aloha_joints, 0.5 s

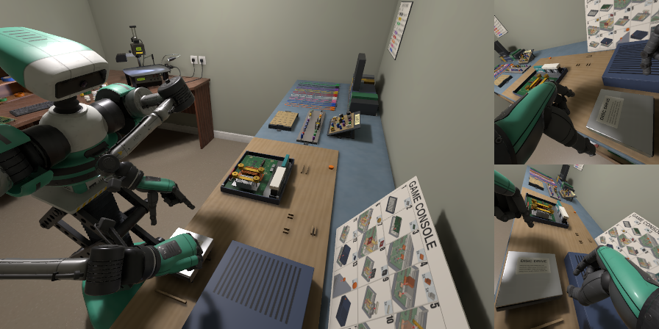R joints 109 60 -105 84 139 -53 -47, 576 -208 128, -6 29 -96, 55 81 21, 11, tips 15 28 124, 15 64 125, 6 44 74, -10 40 66, -21 39 60. L joints 119 -1 -104 103 69 -102 149, 454 -85 126, 28 -9 -96, -72 -68 -14, 71, tips 15 12 123, 15 -104 124, 6 -44 74, -10 -40 66, -22 -39 59. Torso joints 204. Base. Camera 841 -497 644, -29 78 -55, 94 34 -1
[2.081, -0.016, -1.824, 1.805, 1.203, -1.778, 2.602, 0.74, 0.015, 0.012, 0.123, 0.015, -0.104, 0.124, 0.006, -0.044, 0.074, -0.010, -0.040, 0.066, -0.022, -0.039, 0.059, 1.908, 1.040, -1.824, 1.462, 2.426, -0.918, -0.823, 0.11, 0.015, 0.028, 0.124, 0.015, 0.064, 0.125, 0.006, 0.044, 0.074, -0.010, 0.040, 0.066, -0.021, 0.039, 0.060, 0.204, 0.000, 0.000, 0.000]

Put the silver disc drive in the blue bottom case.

[2.074, -0.017, -1.831, 1.808, 1.197, -1.775, 2.609, 0.49, 0.016, -0.007, 0.124, 0.015, -0.091, 0.125, 0.006, -0.044, 0.074, -0.010, -0.040, 0.066, -0.021, -0.039, 0.060, 1.853, 1.038, -1.817, 1.460, 2.426, -0.884, -0.860, 0.12, 0.015, 0.029, 0.125, 0.015, 0.065, 0.125, 0.006, 0.043, 0.075, -0.010, 0.040, 0.067, -0.021, 0.040, 0.059, 0.204, 0.000, 0.000, 0.000]
